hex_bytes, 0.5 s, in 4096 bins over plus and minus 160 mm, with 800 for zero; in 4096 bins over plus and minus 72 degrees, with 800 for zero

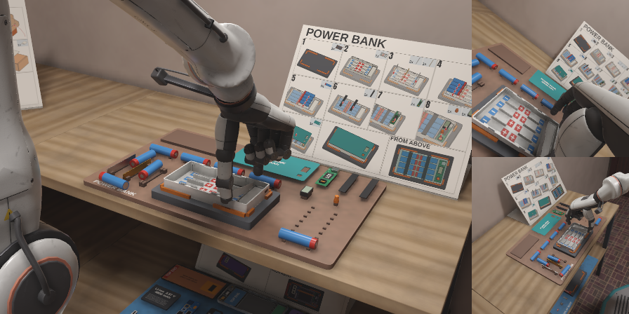R 33 458 881, 0 100 0, 49 0 87, 65, tips 21 7 176, 21 125 178, 9 62 105, -14 57 94, -31 56 84. Camera 527, 2 43 90, 100 -4 0

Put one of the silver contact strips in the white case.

7FE7F17578177FB8A2BCB8028E88018006F680080080080080080080080F7F980C
